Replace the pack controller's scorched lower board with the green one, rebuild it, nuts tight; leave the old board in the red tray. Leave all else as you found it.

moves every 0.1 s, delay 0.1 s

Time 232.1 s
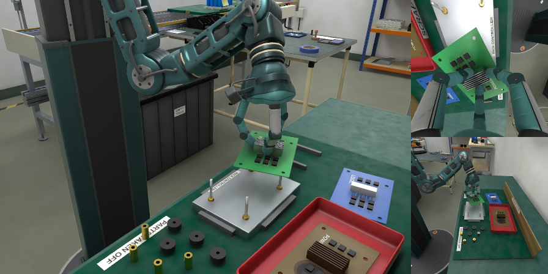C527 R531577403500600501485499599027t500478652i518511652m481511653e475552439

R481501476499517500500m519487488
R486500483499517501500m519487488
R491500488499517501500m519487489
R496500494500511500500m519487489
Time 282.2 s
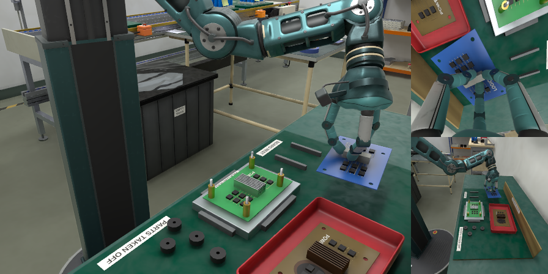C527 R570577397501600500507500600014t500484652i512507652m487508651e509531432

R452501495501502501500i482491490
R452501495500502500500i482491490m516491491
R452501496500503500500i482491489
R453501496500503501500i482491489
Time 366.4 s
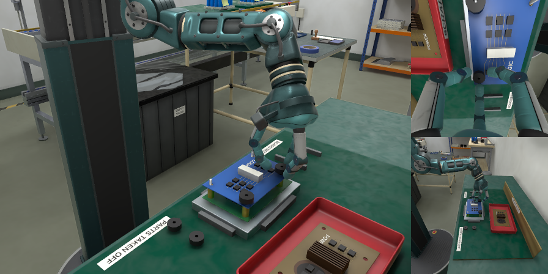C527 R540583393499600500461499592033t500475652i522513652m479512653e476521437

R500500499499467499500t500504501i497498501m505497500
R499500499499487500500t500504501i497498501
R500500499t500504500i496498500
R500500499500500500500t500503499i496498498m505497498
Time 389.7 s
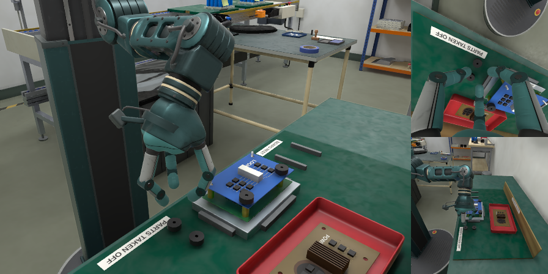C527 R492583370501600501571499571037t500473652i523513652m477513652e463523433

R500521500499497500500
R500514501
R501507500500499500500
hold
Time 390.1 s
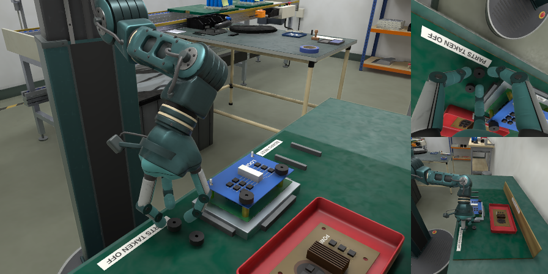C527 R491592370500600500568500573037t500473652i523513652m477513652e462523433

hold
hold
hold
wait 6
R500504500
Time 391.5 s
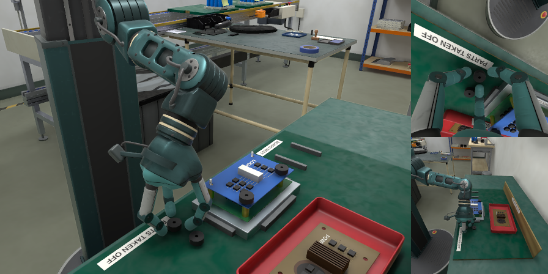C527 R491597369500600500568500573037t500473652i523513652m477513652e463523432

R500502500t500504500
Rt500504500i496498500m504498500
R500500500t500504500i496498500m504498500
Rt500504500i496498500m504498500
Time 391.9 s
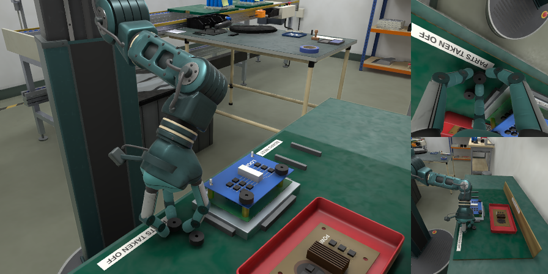C527 R491598369500600500568500573028t500478652i519511652m481511652e463523432

Rt500501499i498499499m502499499
Rt500506498i492495497m507496497
Rt500510496i487492493m513493494
Rt500512495i484491492m515491492
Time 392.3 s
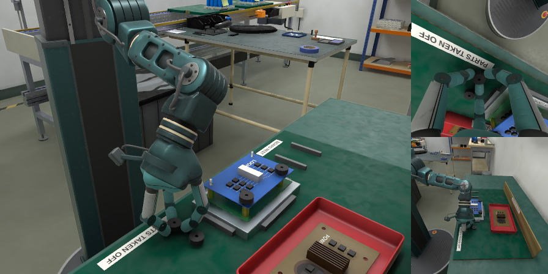C527 R491598369500600500568500573022t500481652i517510652m483510652e463523432

hold
Ri486492492
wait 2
R500493500500496500500
R500486500500491500500
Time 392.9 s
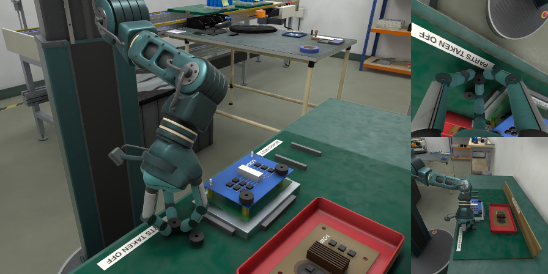C527 R491597369500600500567500574019t500482652i515509651m484509651e463523432

R500481500500487500500
R499478501500484500500
R499477500499483500500
R500477500500483500500
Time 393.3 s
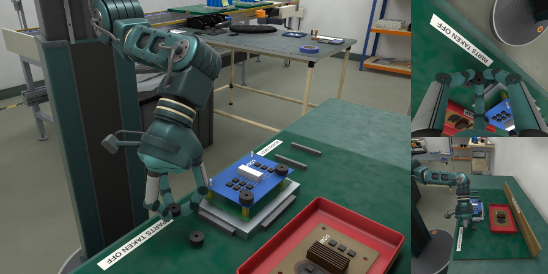C527 R491588369500600500550500586019t500482652i515509651m484509651e460524436

R502476500500483500500
R504478502500483500500
R512482506500483500500
R520487510500482500500
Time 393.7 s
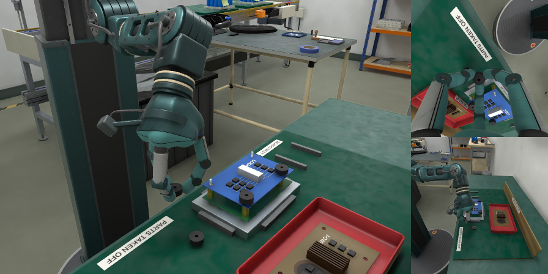C527 R492578370500600500526500596019t500482652i515509651m484509651e457525439

R527494513500482500500
R532499516500483500500
R534501517501484500500
R535501517501483500500
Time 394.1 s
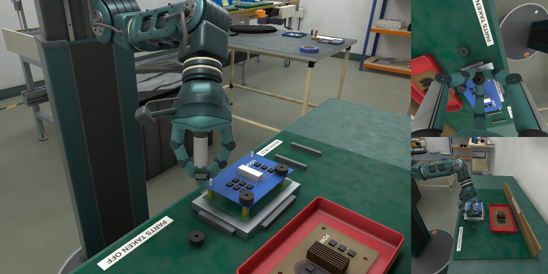C527 R503576375500600499503501600019t500482652i515509651m484509651e458525440

R536501517500483499500
R536501517500483499500
R535501517500483499500i487492493m513491493
R534501517500483500500i487492493m513491493
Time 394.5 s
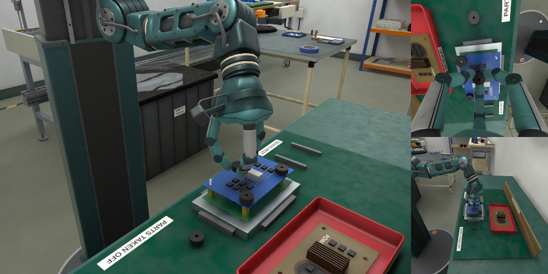C527 R521577384500600500474500596019t500482652i515509651m484509651e462524440

R532500516500483500500i487492493m513491493
R529500514501483499500i487492493m513491493
R524501511501483499500i487492493m513491493
R518500508500483500500i487492493m513491493
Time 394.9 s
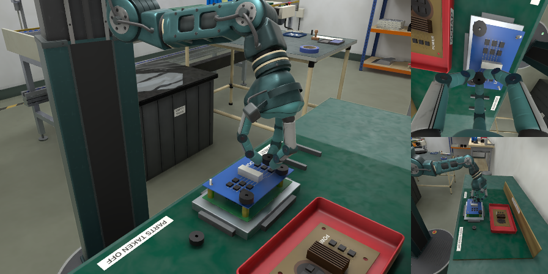C527 R534577390500600500449500586019t500482652i515509652m484509651e468523438

R513500506500483500500i487492493m513491493
R509500505500484499500i487492493m513490493
R504500502500490499500t500511495i487492493m513490493
Ri487492493m513490493
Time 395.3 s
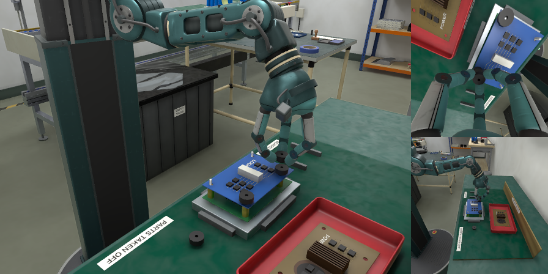C527 R540577393500600499430500572019t500482652i515509652m484509651e470522438

R500500500i487492493m513490493
Rm513490492
Rm513490492 B499500500
Rm513490492 B490500500
Ri487492493m513490493 B476500500
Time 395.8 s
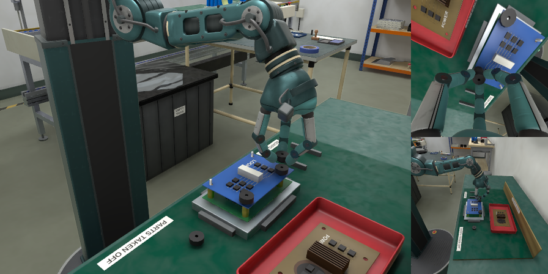C527 R540577393500600500429500571019t500482652i515509652m484509651e470522438

Ri487492493m513490493 B463500500
Ri487491493m513490493 B458500499
Ri487491493m513490492 B463500499
Ri487491493m513490492 B477500499
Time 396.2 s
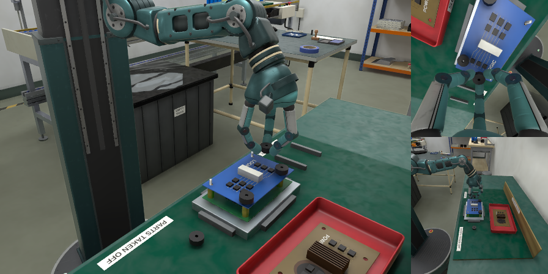C527 R534578402500600500429500571019t500482652i515509652m484509652e462522449

Ri487491493m513490492
Ri487491492m512490492
Ri487491492m512490492
Ri487491492m512490492
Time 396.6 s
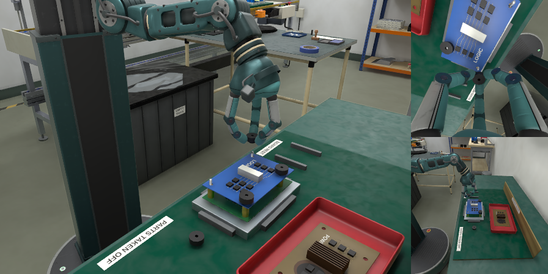C527 R529577409500600499430501571019t500482652i515509652m485509651e459523454

Ri487491493m512490493
Ri488491493m512490493
Ri488491493m512490493
Ri488491493m512490493
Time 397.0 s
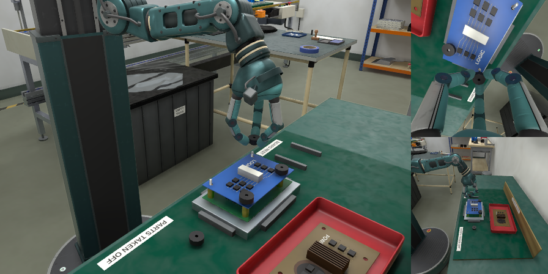C527 R529577410500600499430501571019t500482652i515509652m485509651e459522454

Ri488491493m512490493
Ri488491493m512490493
Ri488491493m512490493
R499501502i488491493m512490493
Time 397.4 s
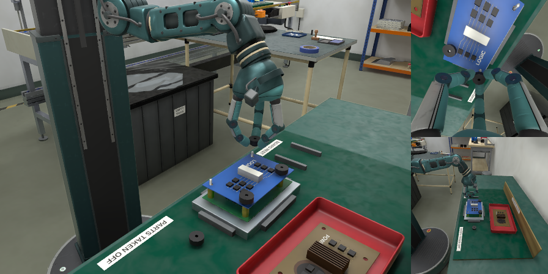C527 R529577409500600500430500571019t500482652i515509652m484509651e459522454

R499503501i488491493m512489493
R500503500i488491493m512489493
R500503499i488491493m512489493
R500503500i488491493m512489493
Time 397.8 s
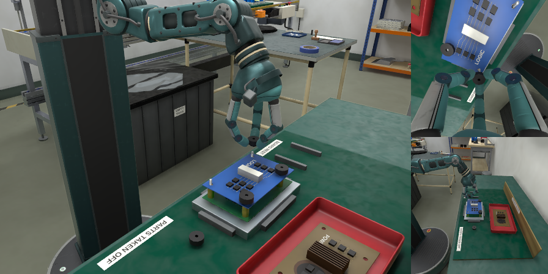C527 R529578409500600500430501571019t500482652i515509652m484509651e459523454

Rt500512494i488491493m512489492
R499501501i488491493m512489492
Ri488491493m512489493
Ri488491493m512489493
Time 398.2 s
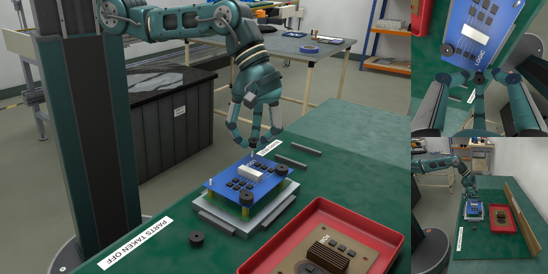C527 R529579409500600500430500571019t500482651i515509652m484509651e459523454

Ri488491493m512489493
Ri488491493m512489492
Ri488491493m512489492
Ri488491493m512489492
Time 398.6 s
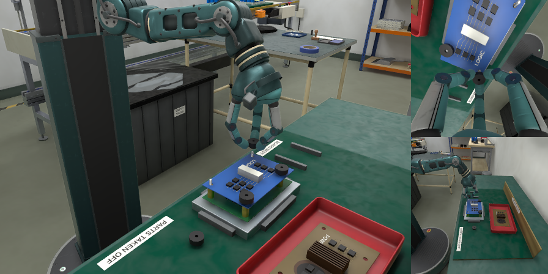C527 R529579409500600500430500571019t500482651i515509652m484509651e459523454

Ri488491493m512489493
Ri488491493m512489493
Ri488491493m512489493
R500502500i488491493m512489492
R500505499i488491493m512489492
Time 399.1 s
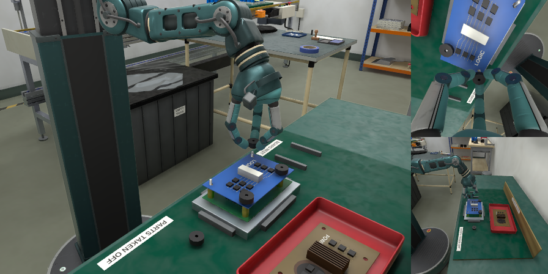C527 R529579409500600500430500571019t500482651i515509652m484509651e459523454

R500506499i488491493m512489492
R500506500i488491493m512489493
R500506500i488491493m512489493
R499506500i488491493m512489493
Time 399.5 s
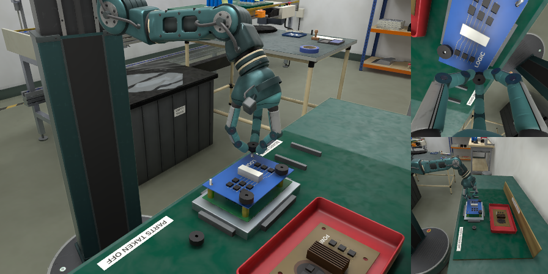C527 R529581409500600500430500571019t500482651i515509652m484509651e459523454

R500505500i488491493m512488492
R500504500i488491493m512488492
Ri488491493m512488492
Ri488491493m512488492
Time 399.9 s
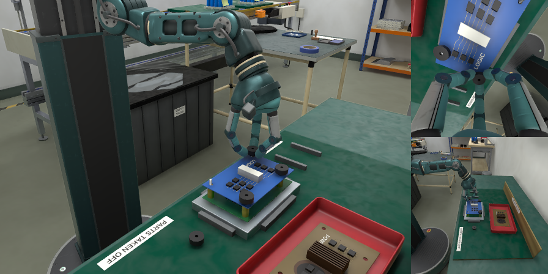C527 R529584409500600500430500571019t500482651i515509652m484509651e459523454

Ri488491493m512488492
Ri488491493m512488492
Ri488491493m512488492
Rt500511495i489492494m511489493
R501500500t500510495i489492494m511489493
R501500500500509500500i490492494m511489493
R501500501500528500500i490492494m510490493
R501500501500543500500i490492494m510490493
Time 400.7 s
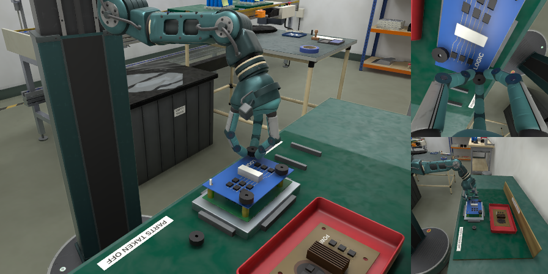C527 R528584409500600500438500578019t500482651i515509652m484509651e459522454

R501500500500550500500i490492495m510490494
R501500500500554500500i490492494m510490494
R501500500500555500500t500510496i490492495m510490494
R501500500500555500500i490492495m509490494
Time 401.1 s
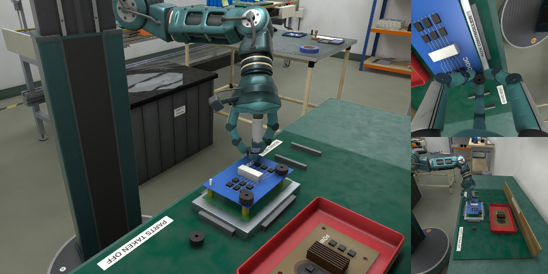C527 R529584410501600500510500600019t500482651i515509652m484509651e468520453

R501500500500555500500i490492495m509490494
R501500499501555500500i490492494m509490494
R501500499501555500500i490492494m509490494
R501500499501555501500i490492494m509490494
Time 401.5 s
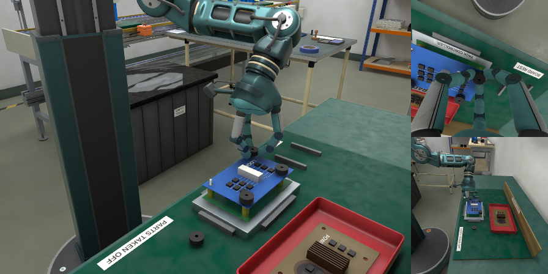C527 R529584410501600499580499560019t500482651i516509652m484509651e482512447

R501500499501555500500i490492494m509490494
R501500499501555500500i490492495m509490495
R500500499501556500500i490492495m509490495
R500500499501555499500t500509496i491492495m509490495
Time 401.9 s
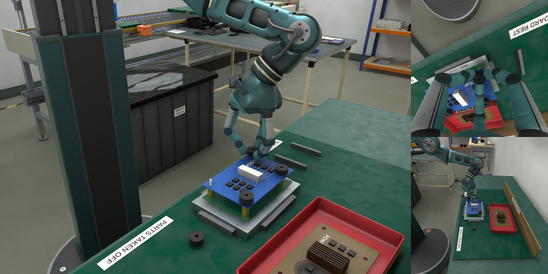C527 R529584409500600499598500481019t500482652i516509652m485509651e493501437

R500500499501555499500t500510495i490492495m509490494
R500500500501556499500i490492495m509490494
R500500500501556499500i490492495m509490494
R500500500501555499500i491492494m509490494
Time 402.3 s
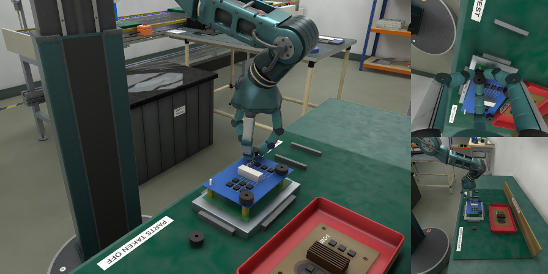C527 R529584409499600498552499415019t500482651i515509652m485509651e490500431

R500500500501555498500i491492494m509490494
R500500500501556498500i491492494m509490494
R500500500501555498500i491492495m509490494
R500500500501555499500i491492495m509490494
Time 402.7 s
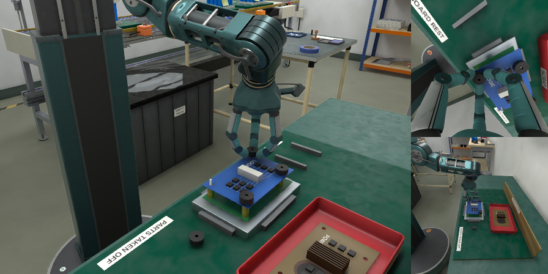C527 R529584409499600499482499402019t500482651i515509651m484509651e477510434

R500500500500555499500i491492495m509490494
R500500500500555499500i491492495m509490494
R500500501500555499500i491492495m509490494
R500500501500554500500t500507497i494495497m507493496
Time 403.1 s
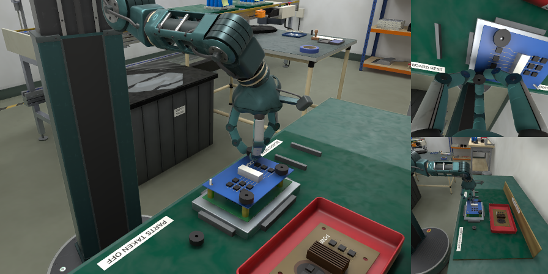C527 R529584409500600500415500448019t500482651i515509651m484509651e465519443

R500500501500551500500t500502499i498498499m502498499
R500500501500547499500t500499500i501500500m499500500
R501498501499530499500t500499500m499501500
R501497500500509500500t500498500i501501500m498501500
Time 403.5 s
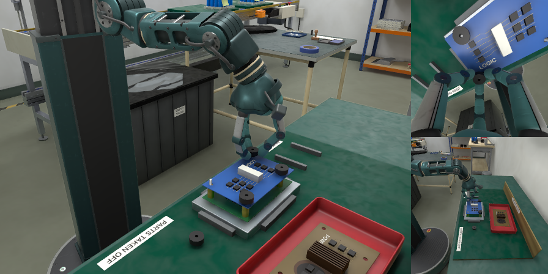C527 R529584409500600500404500527022t500481652i517510652m483510652e458522452

R501498500500484500500t500498500i502501500m498501500
R500499500500463500500t500496500i504502499m496502500
R500500500500451500500t500495500m496502500
R500500500500447500500i504502500
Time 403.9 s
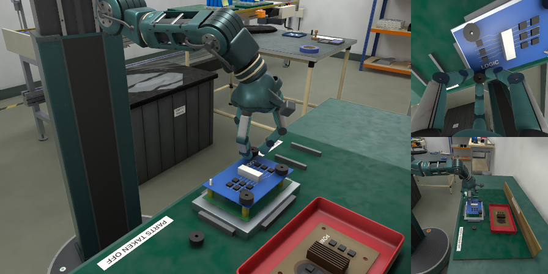C527 R529583409500600500400500504027t500478652i519511652m481511652e459522450

R500500499500446500500t500497501
R500500499500445500500m499501501
R501500500500445500500
R501499500500446501500
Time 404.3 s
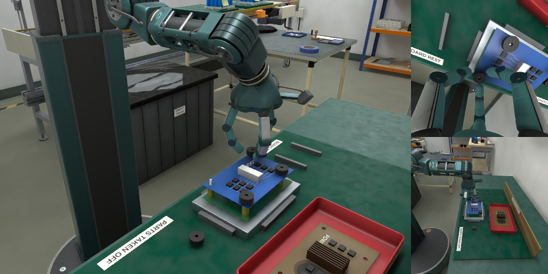C527 R529583409501600499437500423035t500474652i522513652m478513652e467517441

R500499500500445501500
R500500500500445501500
R500500500500446500500
R501499500501446500500
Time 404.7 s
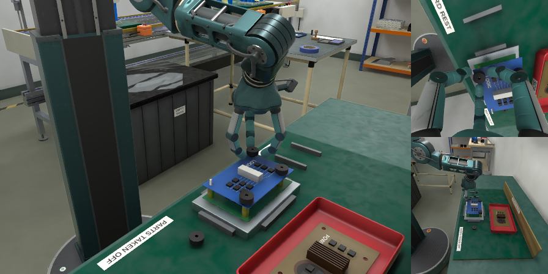C527 R529583409500600499504499400036t500473653i522513652m477513653e480508432

R501499500500446501500
R501499501500446501500
R500500501500445500500
R500500500500445500500
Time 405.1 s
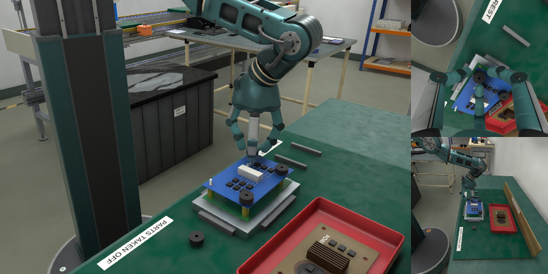C527 R529583409500600500576500435036t500473653i522513652m477513653e492498431

R499500501499446500500
R500500501499446500500
R499500501499446501500
R500500500499446500500
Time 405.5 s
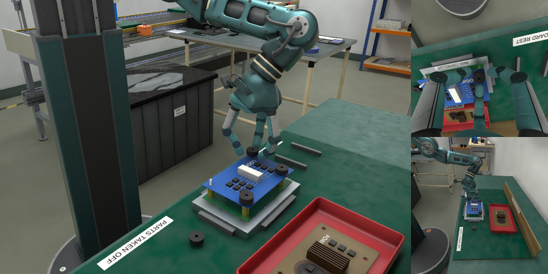C527 R529583409501600500599499513036t500473653i522513652m477513653e490504440

R500500500500446500500
R499500500500446501500
R499500500499445500500
R499501501499445500500
